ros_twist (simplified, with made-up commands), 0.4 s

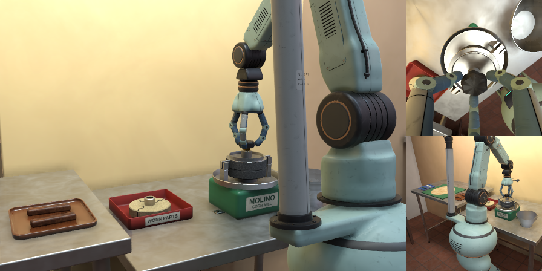R 359 13 1003, 0 0 -100, -97 -25 0, 48, tips 0 -32 146, 28 16 146, -28 16 147. Base. Camera -623 664 1232, 87 -45 -18, -46 -89 1

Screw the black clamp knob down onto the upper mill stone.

twist: {linear: {x: 0.000, y: 0.001, z: 0.000}, angular: {x: 0.00, y: 0.00, z: 0.03}}
gripper: {position: 0.058}
thumb: {thumb_x: 0.000, thumb_y: -0.008, thumb_z: 0.000}
index: {index_x: 0.007, index_y: 0.003, index_z: 0.000}
middle: {middle_x: -0.005, middle_y: 0.005, middle_z: 0.000}
cmd_vel: {linear: {x: 0.000, y: 0.000}, angular: {z: 0.000}}
